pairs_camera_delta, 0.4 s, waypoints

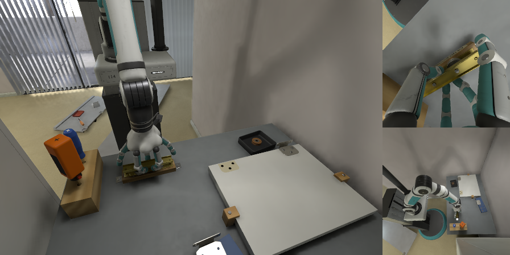R -140 118 587, -2 81 59, 30 57 -77, 27, tips 0 -21 146, 89 -29 145, 13 17 147, -12 17 146, -90 -29 145. Camera 493, 1 -80 -59

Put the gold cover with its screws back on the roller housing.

position x=-1 y=+2 z=+2 grip=-16 thumb thumb_x=-1 thumb_y=+19 thumb_z=-11 index index_x=+0 index_y=+0 index_z=+0 middle middle_x=+1 middle_y=-12 middle_z=-4 ring ring_x=+2 ring_y=-12 ring_z=-5 little little_x=+0 little_y=+0 little_z=+0
